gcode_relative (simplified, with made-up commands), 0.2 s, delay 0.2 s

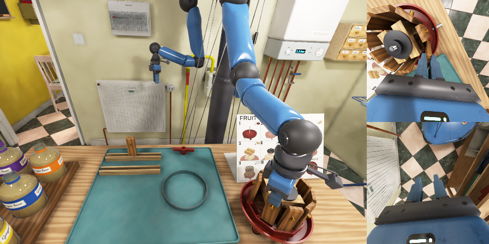R 284 -267 199, 0 0 -100, 0 100 0, 30. L 247 772 190, -12 3 -99, 91 40 -10, 11. Base. Camera 625 925 617, -37 -76 -53, -91 41 5

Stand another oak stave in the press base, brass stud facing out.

T2 G91 G1 X1.7 Y-0.9 Z-0.9 A0.0 B0.0 C0.0 S0.0
